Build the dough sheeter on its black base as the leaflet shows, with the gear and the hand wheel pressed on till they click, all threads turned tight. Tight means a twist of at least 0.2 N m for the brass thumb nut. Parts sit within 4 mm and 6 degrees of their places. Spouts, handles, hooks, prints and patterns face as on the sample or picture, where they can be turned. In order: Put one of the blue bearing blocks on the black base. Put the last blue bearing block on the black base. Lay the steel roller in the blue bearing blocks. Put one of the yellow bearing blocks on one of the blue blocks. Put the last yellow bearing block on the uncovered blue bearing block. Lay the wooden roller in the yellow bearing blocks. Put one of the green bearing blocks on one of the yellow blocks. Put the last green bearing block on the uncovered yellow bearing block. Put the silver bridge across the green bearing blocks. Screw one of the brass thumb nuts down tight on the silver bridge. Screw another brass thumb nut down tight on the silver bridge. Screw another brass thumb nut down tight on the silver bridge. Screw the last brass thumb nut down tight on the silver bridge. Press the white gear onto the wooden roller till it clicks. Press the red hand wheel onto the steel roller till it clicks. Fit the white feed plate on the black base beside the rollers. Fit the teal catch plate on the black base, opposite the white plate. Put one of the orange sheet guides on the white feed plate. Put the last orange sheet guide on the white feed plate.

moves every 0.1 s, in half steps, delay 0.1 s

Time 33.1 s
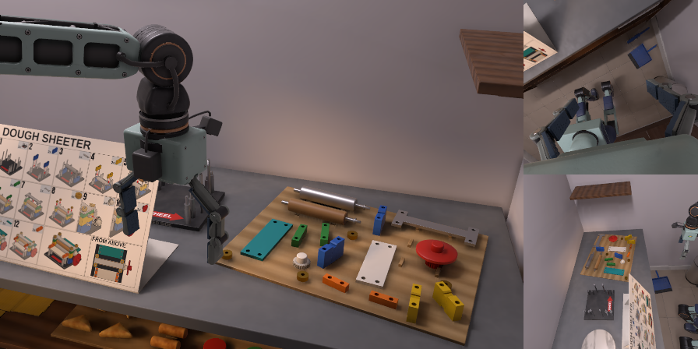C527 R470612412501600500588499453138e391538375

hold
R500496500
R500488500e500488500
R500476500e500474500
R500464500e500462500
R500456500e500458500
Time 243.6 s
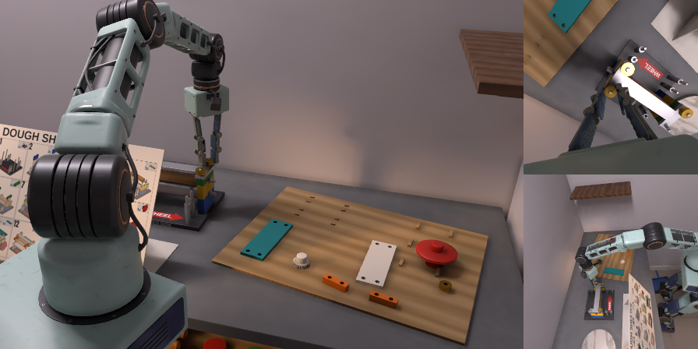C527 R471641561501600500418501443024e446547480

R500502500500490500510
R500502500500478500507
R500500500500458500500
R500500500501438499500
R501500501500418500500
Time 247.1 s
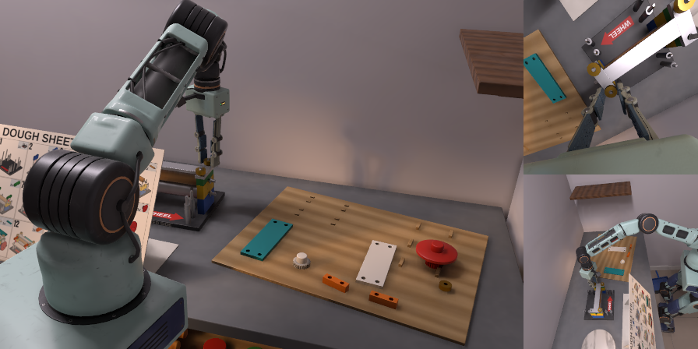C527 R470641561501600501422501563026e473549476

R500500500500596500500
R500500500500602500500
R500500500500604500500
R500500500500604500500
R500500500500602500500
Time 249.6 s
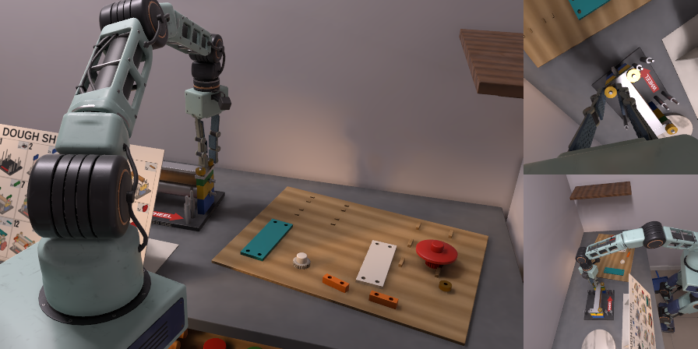C527 R471641561501600500427501431025e447547480

R499502501500534500500
hold
hold
R499502501500490500510
R499502501500476500507
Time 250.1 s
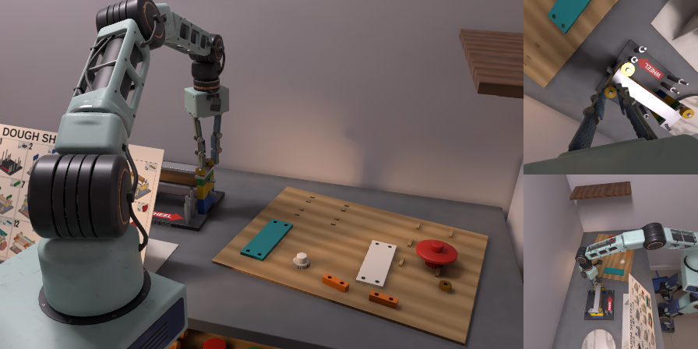C527 R470641561501600500419501441028e446547481

R500500500500456500500
R501498499500438500500
R501500499500416500500
R501500499500398500500
R500500500500390500500
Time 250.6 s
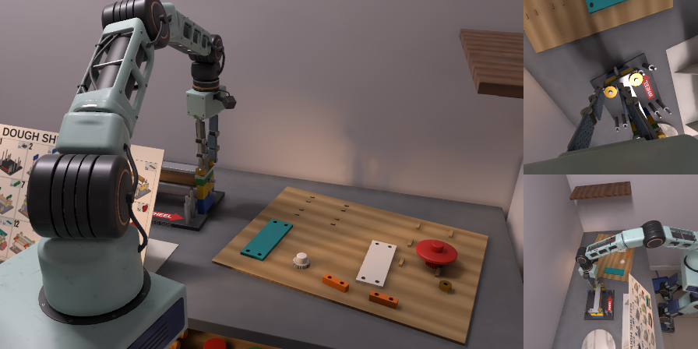C527 R470642561501600500463501407032e448546480

R501500499500390500500
R500500500500388500500
R500498500500388500500
R501500499500390500500
R501500499500392500500
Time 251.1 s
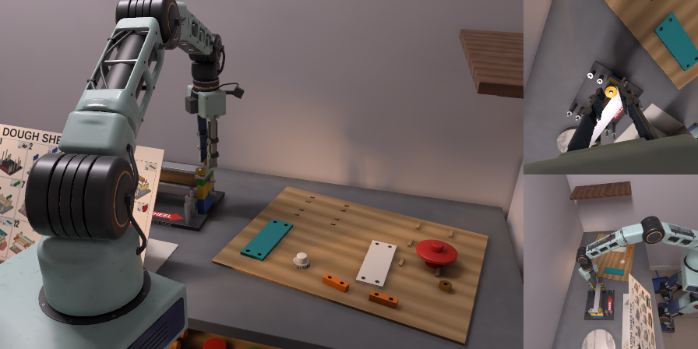C527 R470641561501600501561500421032e454545479

R501500501500390500500
R500500500500388500500
R500500500499392499500
R500500500499390499500
R500500500499390501500
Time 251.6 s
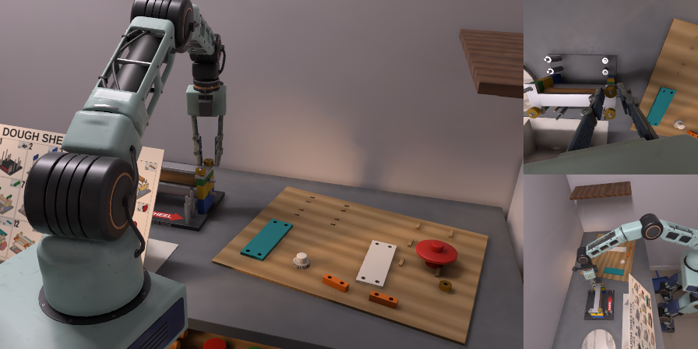C527 R470641561502600501597498522032e461545478

R501502499499390501500
R501500499500390500500
R500500500500392500500
R501498501500390500500
R501500501500392500500
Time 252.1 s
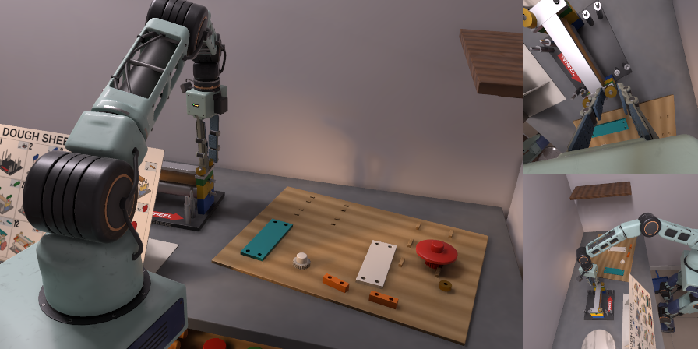C527 R471642561501600500540499592032e466546477

R500500500500390500500
R499500499500394500500
R500500500500412500500
R500500500500438500468
R500500500500476500500
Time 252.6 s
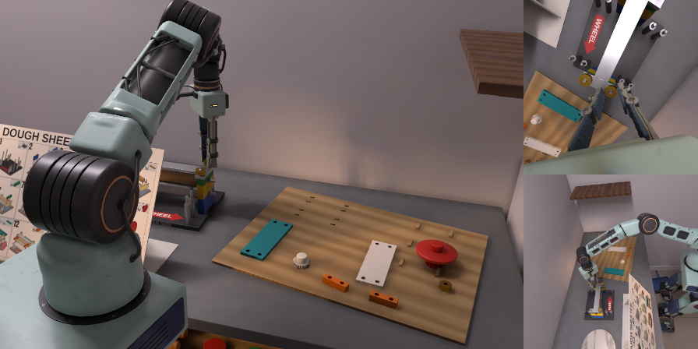C527 R471641561502600501451500587032e471547477

R500500500500510500500
R500500500500540500500
R500500500500564500500
R500500500500584500500
R500500500500596500500
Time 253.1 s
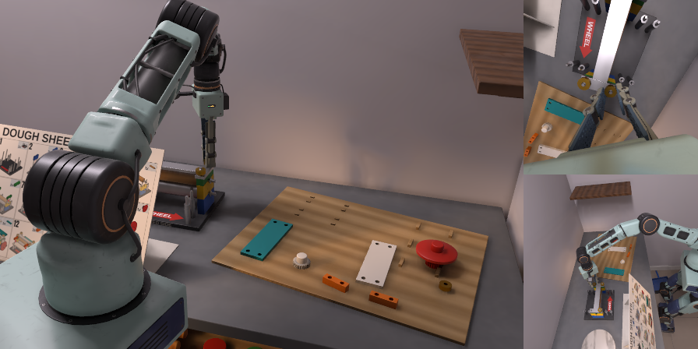C527 R471642561501600501478500598025e470547477

R500500500500600500500
R500500500500602500500
R499500501500602500500
R499500501500602500500
R499502501500600500500
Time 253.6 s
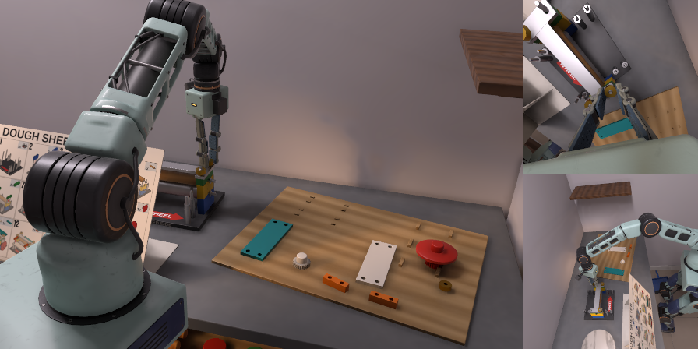C527 R471642561501600500567499574025e465546477

R499502501500602500500
R499502501500602500500
R499502501500602500500
R499502501500602500500
R499502501500602500500
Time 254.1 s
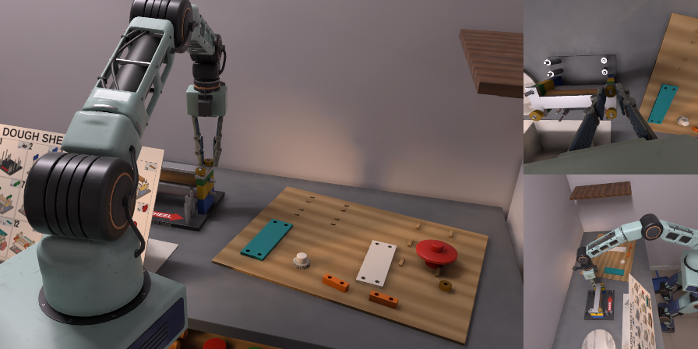C527 R470642561501600500599499487025e460545478

R500502503500602500500
R500502503500602500500
R500502503501602499500
R500502503501604499500
R500502503500604500500
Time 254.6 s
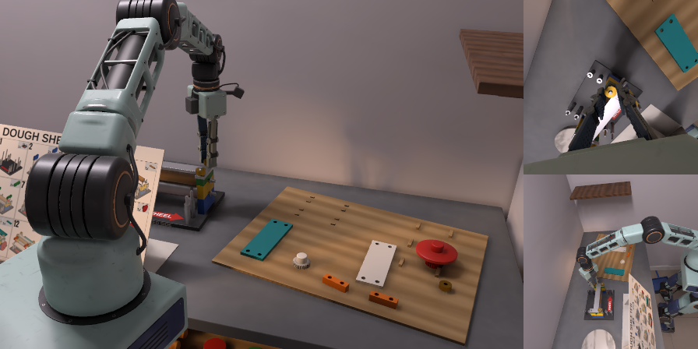C527 R470642561501600500546500411025e454545479

R500502503500602500500
R501502501501602499500
R501502501501600499500
R501502501500584500500
R499502501500566500500
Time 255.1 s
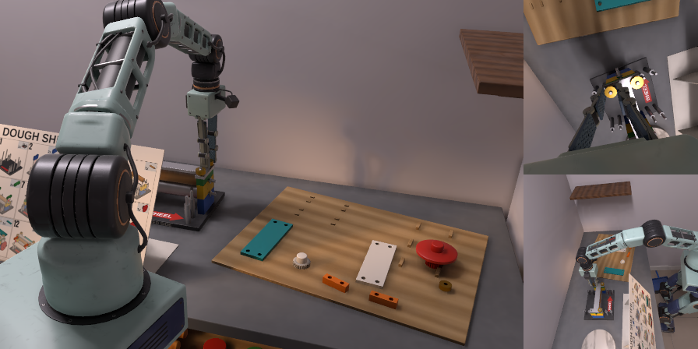C527 R471642561501600501450501413024e448546480

R499502501500550500500
R499502501500540500500
R500502500500526500500
hold
hold
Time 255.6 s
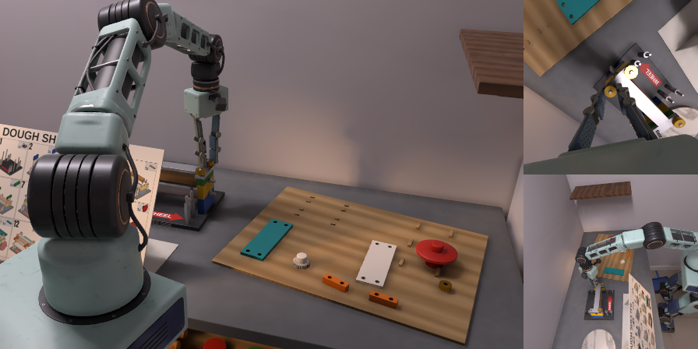C527 R470642561501600501428501431025e447547480

R501502499500502500510
R501502499500502500509
hold
hold
hold
hold
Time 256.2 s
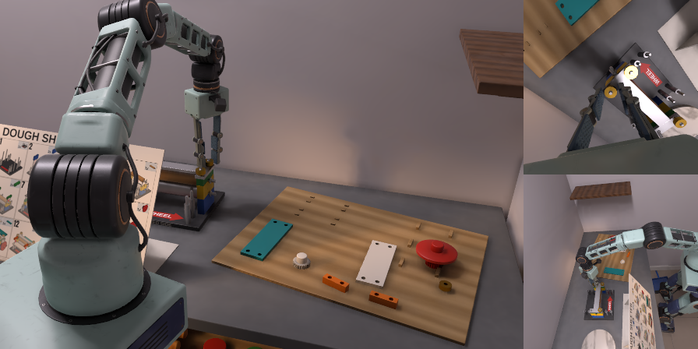C527 R471642561501600501427501432034e447547480

R507484496499494499500
R519468488499486499500
R547470470499470499500
R575484452496452499500
R587494445496442499500
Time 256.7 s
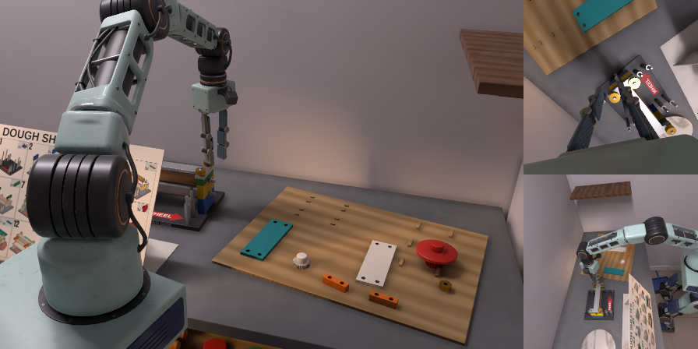C527 R478637556502600499440501420034e449542478

R589502443496442499503
R589506443493442499500
R590510442493440499504
R589512443493440499500
R590512442493440499505
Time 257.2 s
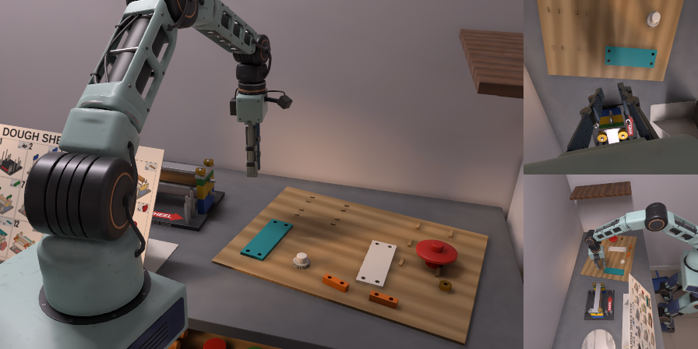C527 R505639539505600495497496400036e464534471

R590514445493442502500
R590516442493440502500
R589514443492440500500
R590514442492440500500
R590514442492442503500
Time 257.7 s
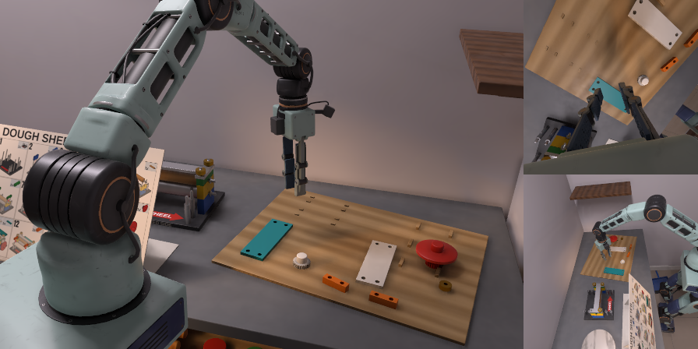C527 R526642525508599492546489412039e476534467

R591516440492442503503
R590516442492440503500
R587516445492440503504
R590514442490440502500
R590514442489442503500
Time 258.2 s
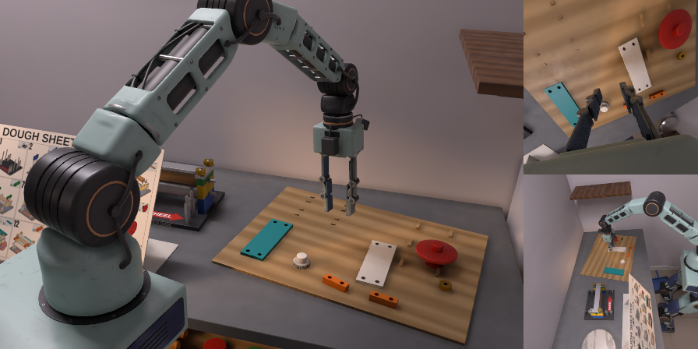C527 R551646509510599488586485451043e491537460

R590516442490442505500
R591516443490440505500
R589516443490442505503
R589516443489442506500
R590518442489442506500
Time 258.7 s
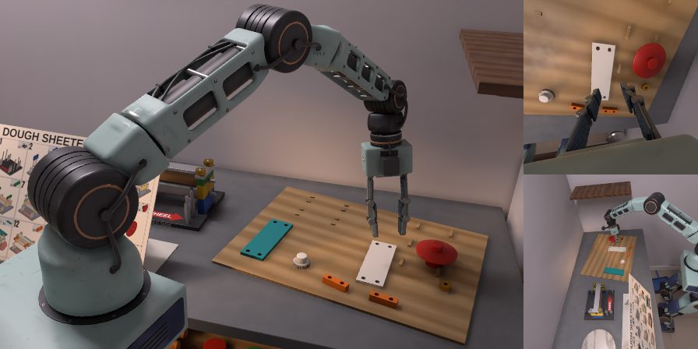C527 R578651491513598484599489511046e509547451

R587520442489442506500
R586524443489442506500
R582528448489446506500
R568532457490456505500
R548532469494470503500
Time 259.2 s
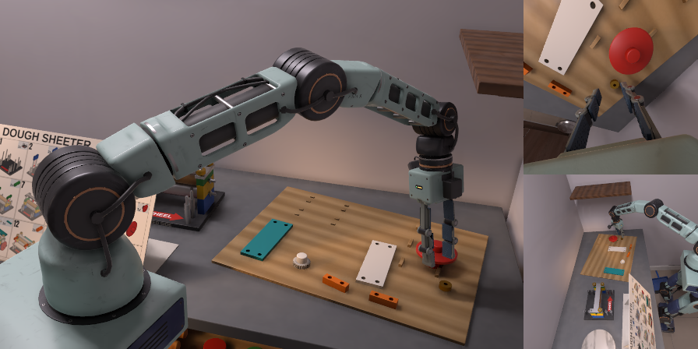C527 R600658476515597480582499557046e521563444

R524526486497484500500
R507520496
R499512501
hold
hold
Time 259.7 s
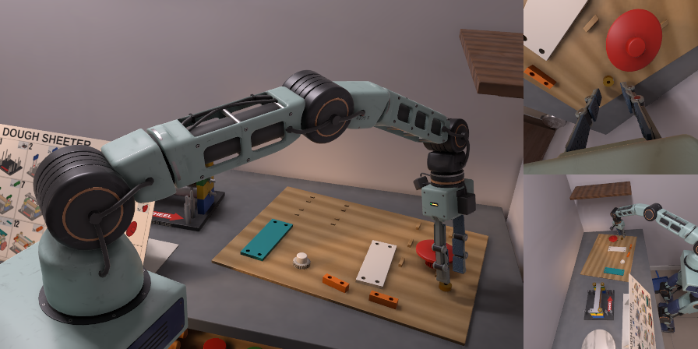C527 R603662475516597480578500563046e522568443

R501498501
hold
hold
hold
R499500501500492500495
R497500500500486500488
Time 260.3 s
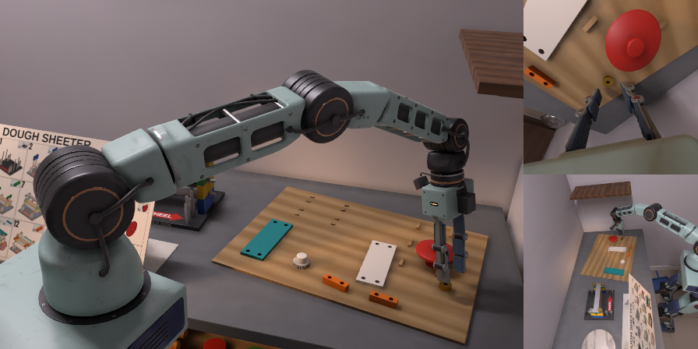C527 R603662475517597480578500563046e522568443

R499504499500484500500
R499512499501484501500
R499528499501488501500
R500538500
R500536500
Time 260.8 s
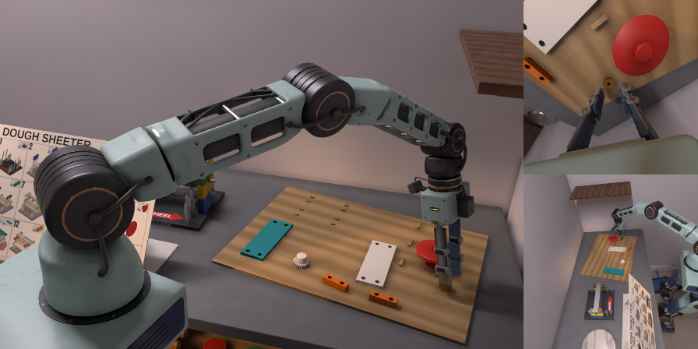C527 R603665475519597483569500573034e522565442

R500522500
R499510499
hold
hold
R500500500500500500466
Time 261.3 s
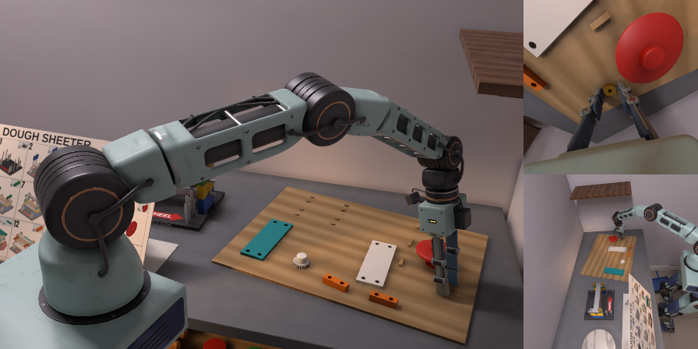C527 R603671475519597483568500573034e523569442

hold
hold
hold
hold
hold
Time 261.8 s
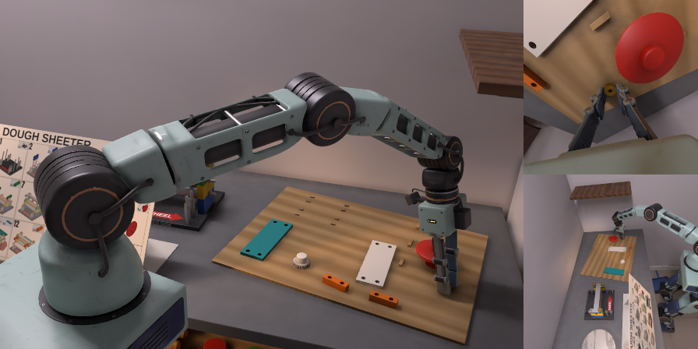C527 R603671475519597483568500573024e523569442

hold
hold
R497478503
R488454508500496500500
R464438521500488503500
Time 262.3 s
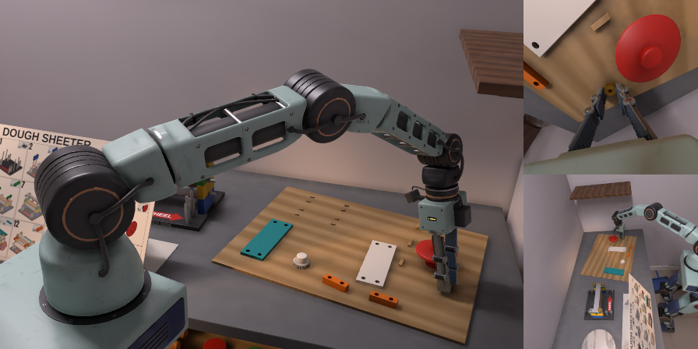C527 R602668475519597483568500573024e523567442

R439438536500480506500
R422446545500474506500
R414456548499470507500
R413468550499470507500
R411474551502470507500
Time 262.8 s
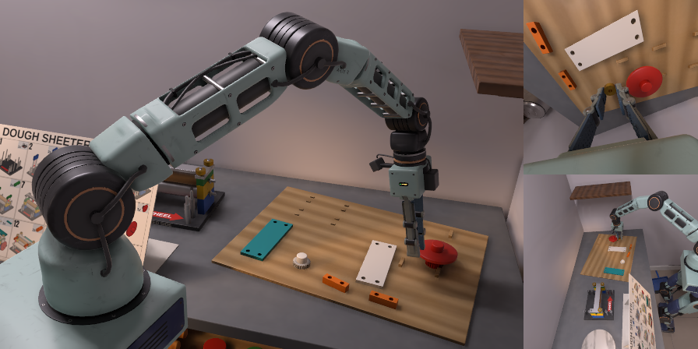C527 R583654486518597487550502587024e515547443

R410478550502470507500
R407480550502470507500
R408484551502470504500
R408484551502470504500
R410484550500470506500
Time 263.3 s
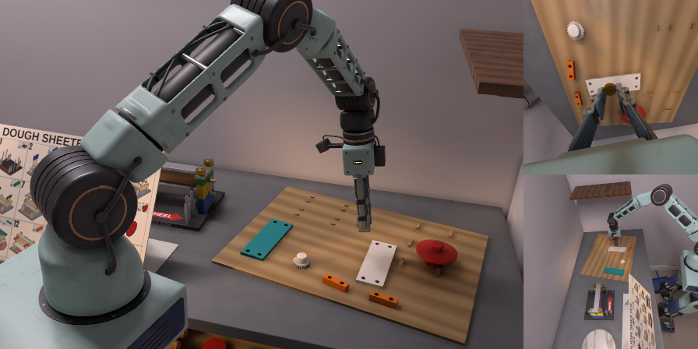C527 R558648499517598493523503597024e505534444

R408484551502470504500
R408484551502468504500
R408484551502468504500
R408486551504468504500
R410486550503470503500
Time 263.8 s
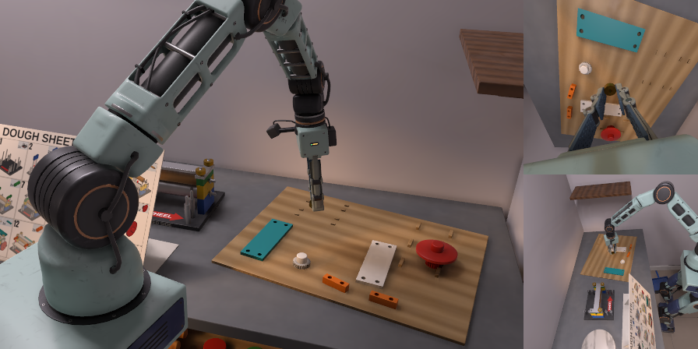C527 R531644515515599500490501599024e494526447

R408484551503470503500
R406484551503468503500
R410486550501468501500
R408486551503470500500
R407486553503470500500
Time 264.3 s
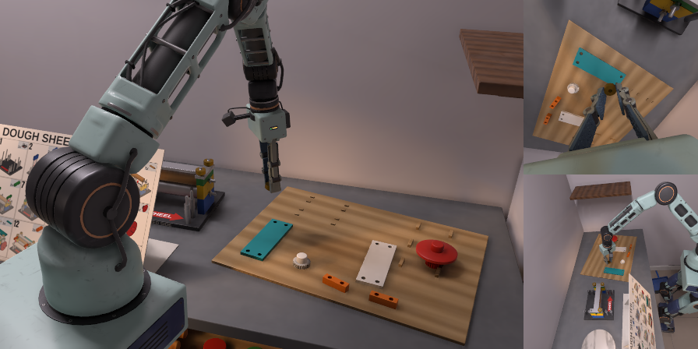C527 R508640528513599506464499593024e488524451

R410484550503468500500
R410484550504468501500
R407484553506468500500
R408486551504470498500
R407486550504470498500
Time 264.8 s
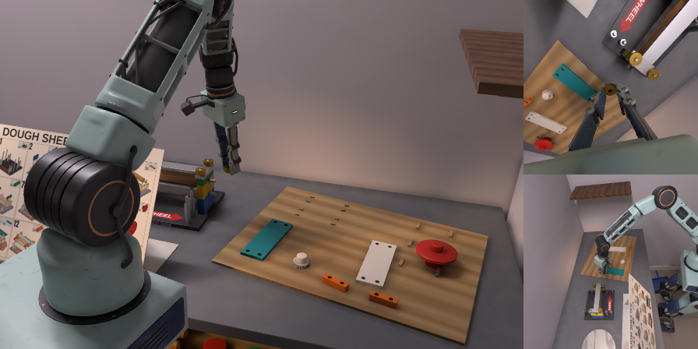C527 R483636542511599512438497578024e480525457

R410486550504470498500
R408486551504468496500
R407486553504468496500
R408488548506470497500
R410488550506470497500
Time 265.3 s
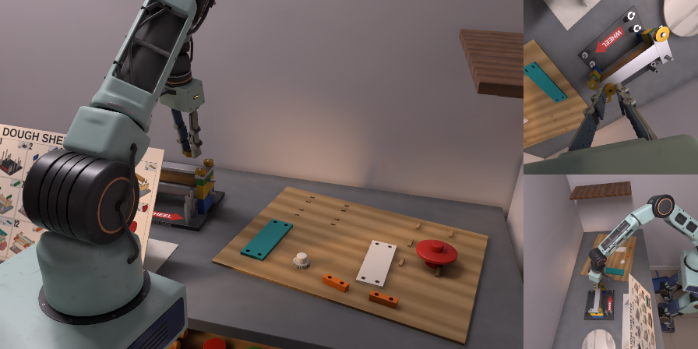C527 R457632556510598518418498557024e470529465

R408490551504468496500
R407494553504468496500
R412500547504472496500
R429508538506476497500
R447518527506482497500
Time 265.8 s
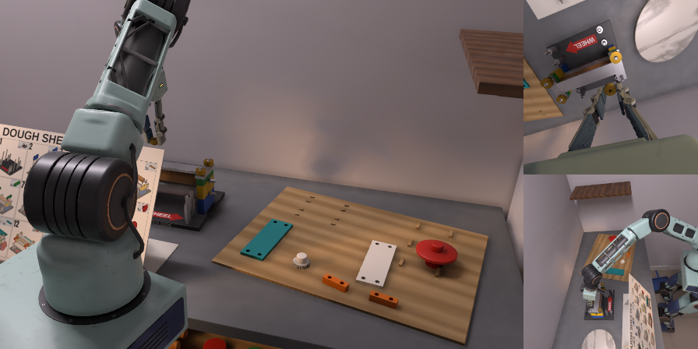C527 R431631570508597524404500530024e456539475

R474520516
R492518506
R500510500500498500500
hold
hold
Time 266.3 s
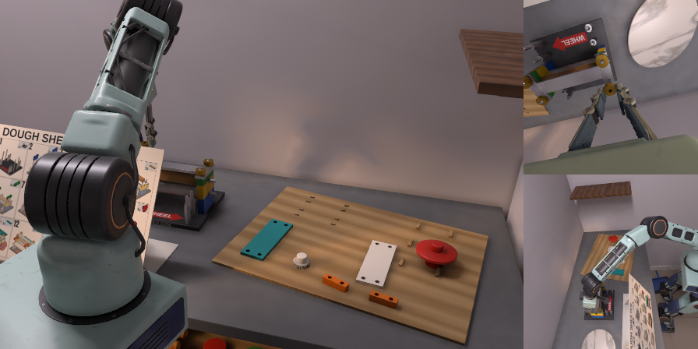C527 R428635572508596526403501525024e454541477

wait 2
R501504501499500499500
R502508504498500496500
R502514504498500496500
R500516503
R500520500
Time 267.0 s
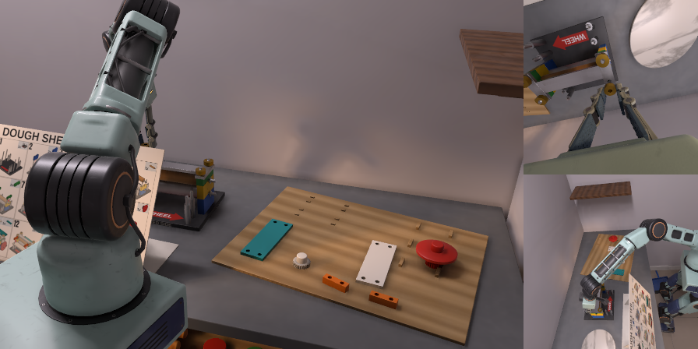C527 R428637573509596525403503525024e453544479

R501520499
R500516500
R500512500
hold
hold
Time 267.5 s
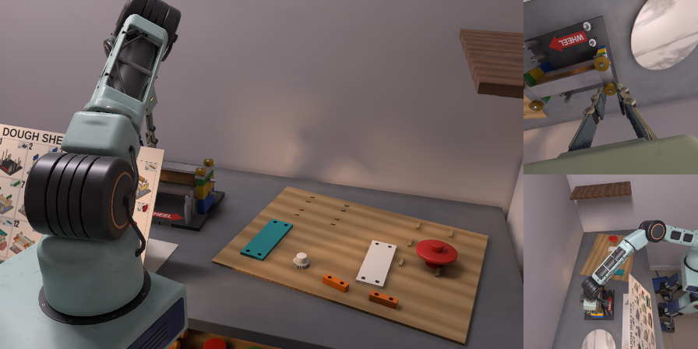C527 R428641573509596525403502525024e453545479

R501504499500502497511
hold
hold
hold
R499498501492500503500
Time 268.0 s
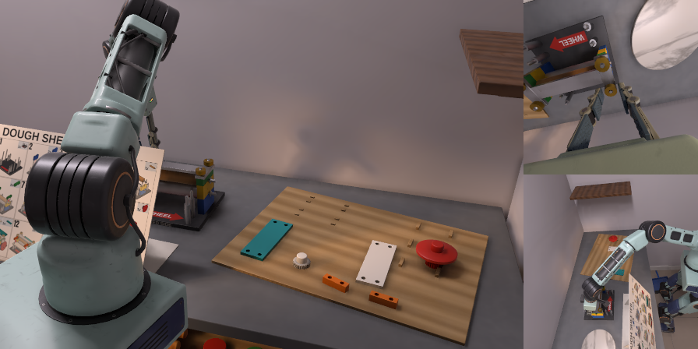C527 R428641573510596525403503526035e453545479

R499496501479500508500
R500496500469500512496
R500498500469498512500
R501502499476498511500
R500504497487500505500
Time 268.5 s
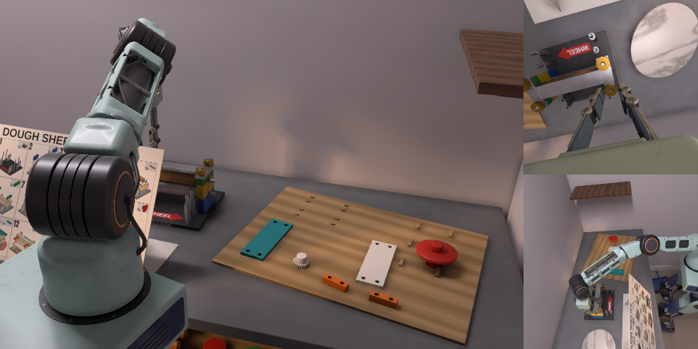C527 R428640573501600502403500525031e447564486

hold
hold
hold
hold
R500500500500510500469
R500500500500522500500
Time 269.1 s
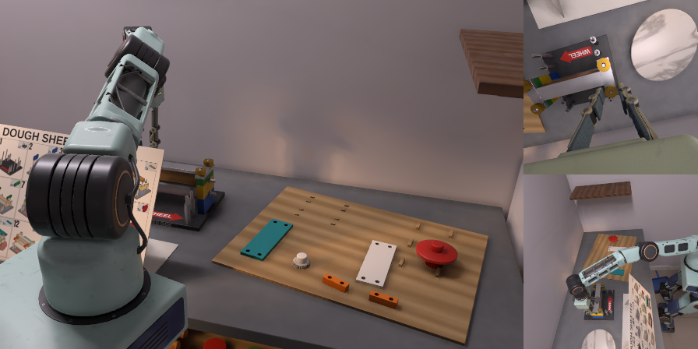C527 R428641573501600501403501525031e446566487

R500500500500542500500
R501498501501562499500
R500498500501582499500
R501498501500596500500
R501498501500600500500
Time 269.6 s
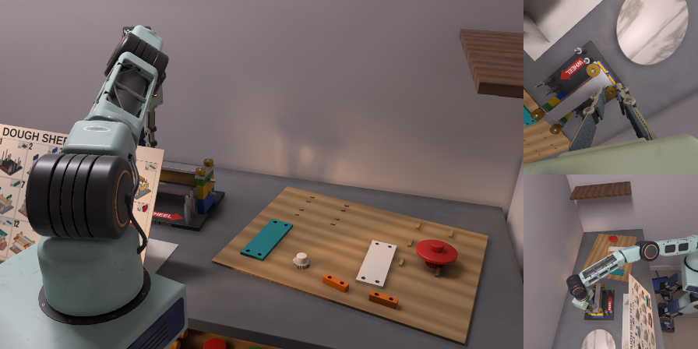C527 R428641573501600501426500567024e445565487

R501498501500602500500
R501498501500602500500
R501498501499602499500
R500498500499602499500
R500498500500604500500
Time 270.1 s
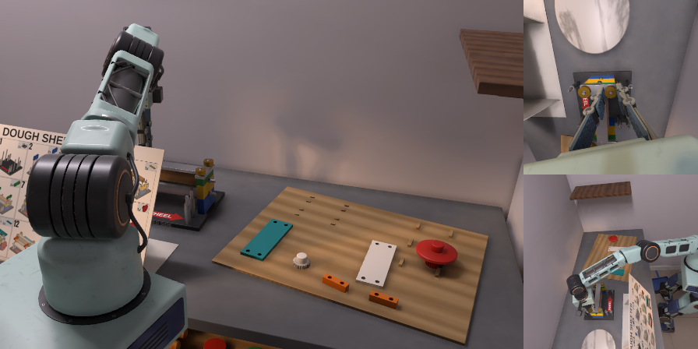C527 R428641573501600501522499598024e443565486

R500498500500604500500
R500498500500604500500
R500498500500604500500
R500498500500602500500
R500498500500604500500
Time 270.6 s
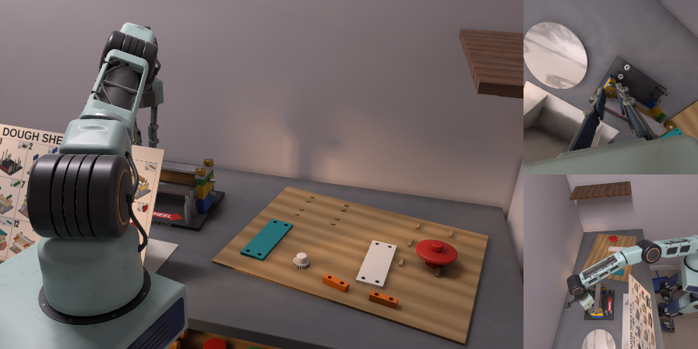C527 R428641573501600501593499536024e441563486

R500498500500604500500
R500498500500604500500
R500498500500602500500
R500498500500604500500
R500498500500602500500
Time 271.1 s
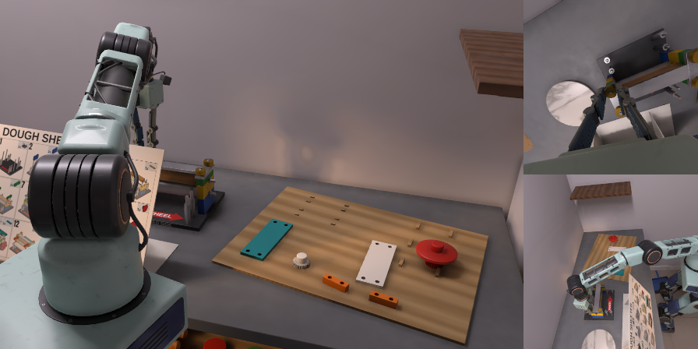C527 R428641573501600501582500443024e439563486

R500498500500602500500e500500500
R500498500500602500500
R500498500500602500500
R499498501500602500500
R499498501500604500500
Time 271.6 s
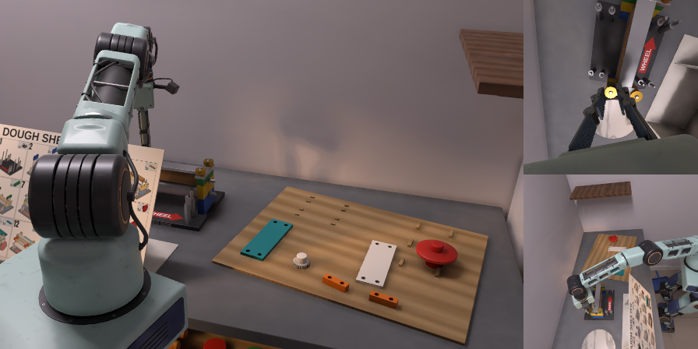C527 R428641573501600501509501400024e439563486

R499498501500600500500
R499498501500584500500
R499498501500562500500
R499498501501534501500
hold
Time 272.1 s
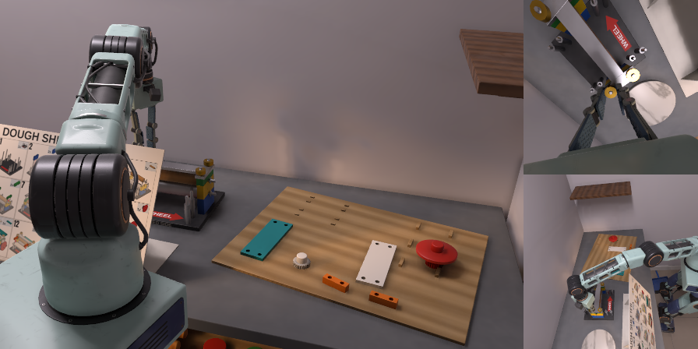C527 R428641573501600500433501425024e437563486

hold
hold
R499498501500490500510
R499498501500476500507
R500500500500456500500
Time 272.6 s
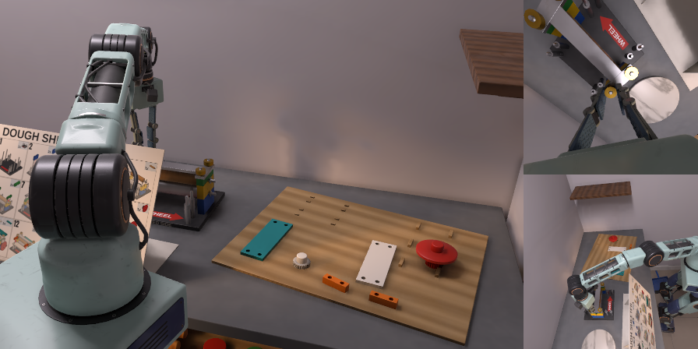C527 R428641573501600501431501427025e437563486

R501502499500438500500
R500502500500418500500
R500500500500404500500
R501500499500400500500
R501500499500398500500
